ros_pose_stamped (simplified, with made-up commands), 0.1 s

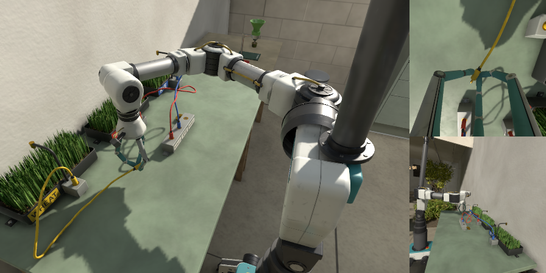R 538 -63 57, 4 1 -100, 90 -43 3, 8, tips 0 -15 199, 4 7 196, -4 7 196. Base. Camera 138 393 666, 26 -72 -65, -94 -35 2
pose: {position: {x: 0.5380, y: -0.0632, z: 0.0568}, orientation: {x: 0.845, y: 0.534, z: 0.020, w: 0.007}}
gripper: {position: 0.0080}
thumb: {thumb_x: 0.0000, thumb_y: -0.0152, thumb_z: 0.1986}
index: {index_x: 0.0041, index_y: 0.0068, index_z: 0.1962}
middle: {middle_x: -0.0044, middle_y: 0.0068, middle_z: 0.1964}
base: {forward: 0.0000, left: 0.0000, turn_left: 0.000}

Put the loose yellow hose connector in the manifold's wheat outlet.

pose: {position: {x: 0.5363, y: -0.0815, z: 0.1243}, orientation: {x: 0.871, y: 0.482, z: 0.091, w: 0.030}}
gripper: {position: 0.0041}
thumb: {thumb_x: 0.0000, thumb_y: 0.0037, thumb_z: 0.1916}
index: {index_x: -0.0088, index_y: -0.0060, index_z: 0.1893}
middle: {middle_x: 0.0094, middle_y: -0.0056, middle_z: 0.1892}
base: {forward: 0.0001, left: 0.0000, turn_left: 0.000}
